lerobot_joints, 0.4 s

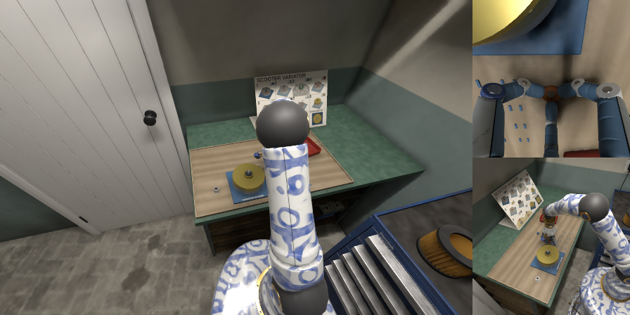R joints -10 34 -30 102 21 50 -5, 512 -104 9, 0 0 -100, 91 -42 0, 22, tips 0 -19 132, 16 9 132, -17 10 133. Torso joints 480. Base. Head -8 47. Camera 19 140 645, 68 -10 -73, -14 -99 0
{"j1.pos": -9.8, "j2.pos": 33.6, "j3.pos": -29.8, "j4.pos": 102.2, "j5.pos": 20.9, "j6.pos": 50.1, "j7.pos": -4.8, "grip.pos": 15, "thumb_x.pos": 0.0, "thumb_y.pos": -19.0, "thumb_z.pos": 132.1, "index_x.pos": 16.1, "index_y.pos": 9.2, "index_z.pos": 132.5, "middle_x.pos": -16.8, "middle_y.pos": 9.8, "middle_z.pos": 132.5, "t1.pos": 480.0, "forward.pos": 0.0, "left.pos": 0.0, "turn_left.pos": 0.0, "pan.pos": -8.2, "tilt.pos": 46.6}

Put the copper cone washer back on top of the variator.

{"j1.pos": -12.5, "j2.pos": 30.7, "j3.pos": -32.9, "j4.pos": 101.0, "j5.pos": 19.8, "j6.pos": 54.5, "j7.pos": -3.7, "grip.pos": 5, "thumb_x.pos": 0.0, "thumb_y.pos": -14.0, "thumb_z.pos": 129.6, "index_x.pos": 9.6, "index_y.pos": 5.6, "index_z.pos": 128.0, "middle_x.pos": -9.3, "middle_y.pos": 5.3, "middle_z.pos": 128.0, "t1.pos": 480.0, "forward.pos": 0.0, "left.pos": -0.1, "turn_left.pos": 0.0, "pan.pos": -8.3, "tilt.pos": 46.7}
